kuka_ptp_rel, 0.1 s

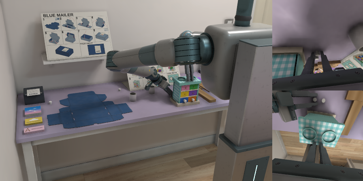R joints 79 21 -85 100 -78 97 81, 479 -36 176, -37 0 -93, 0 -100 0, 14. L joints 71 33 -105 91 -85 24 -30, 628 9 18, 16 -68 -71, 97 23 0, 23. Torso joints 764. Base. Camera -884 783 762, 87 -30 -39, -32 -95 1

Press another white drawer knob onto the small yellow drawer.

R: GRIP(14.1)
L: PTP_REL {A1 -0.03, A2 -0.02, A3 0.03, A4 -0.03, A5 0.04, A6 -0.01, A7 -0.05}
